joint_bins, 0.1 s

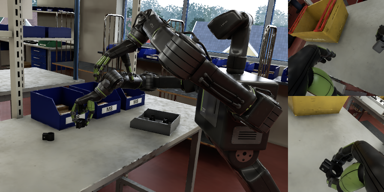R joints 72 49 -68 106 49 -69 71, 570 -178 122, 11 27 -96, 98 -17 7, 22, tips 16 27 124, 24 64 125, 6 65 125, -10 42 56, -22 42 51. L joints 119 15 -80 96 83 -99 79, 452 -13 345, 0 0 -100, -100 0 0, 96, tips 15 12 123, 21 -106 124, 4 -106 125, -13 -107 122, -28 -104 102. Torso joints 403. Camera 506 919 528, -16 -95 -25, -99 15 8

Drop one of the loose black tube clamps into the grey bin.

123 143 131 142 131 130 129 20 128 128 128 128 128 128 128 128 128 128 128 128 128 128 128 128 128 128 128 128 128 128 255 128 128 128 128 128 128 128 128 128 128 128 128 128 128 128 128
